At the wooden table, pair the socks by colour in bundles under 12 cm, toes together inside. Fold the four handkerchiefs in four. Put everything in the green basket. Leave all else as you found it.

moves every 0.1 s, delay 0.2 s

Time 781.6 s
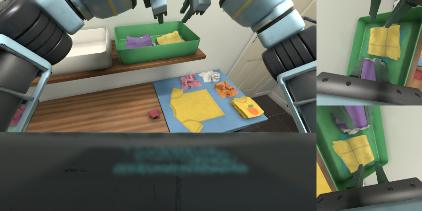C555 R525536395472576559481435574029e581534310 L501535388513573567520564426029e434521310 E500554

B498502502
B494507506
B490513511
B485519516
B481524521
B477528525
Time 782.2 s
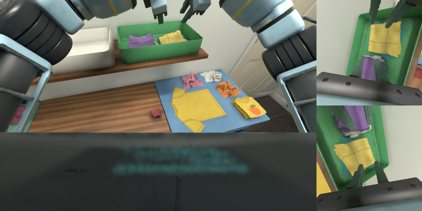C555 R525536395472576559481435574029e578533309 L501535388513573567520564426029e432521309 E500554

B475531527
B473533528
B472534530
B472534530
B473533529
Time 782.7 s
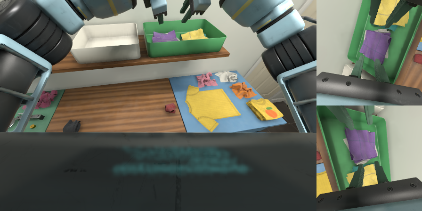C555 R525536395472576559481435574029e578533309 L501535388513573567520564426029e431521308 E500554

B475531527
B477528525
B480524521
B485519517
B489514512
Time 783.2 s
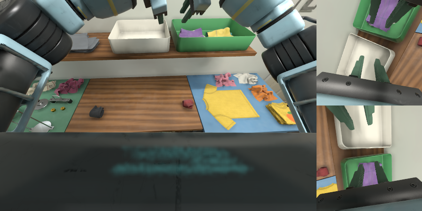C555 R525536395472576559481435574029e579534310 L502535388513573567520564426029e433521309 E500554

B494508507
hold
hold
hold
hold
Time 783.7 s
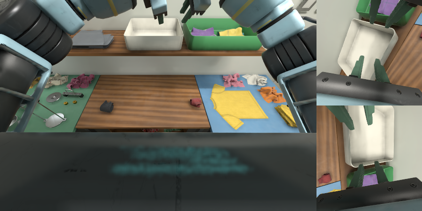C555 R525536395472576559481435574029e581533310 L502535388513573567520564426029e434521311 E500554

hold
hold
hold
hold
R501499499499502503500 L500499500499498498500
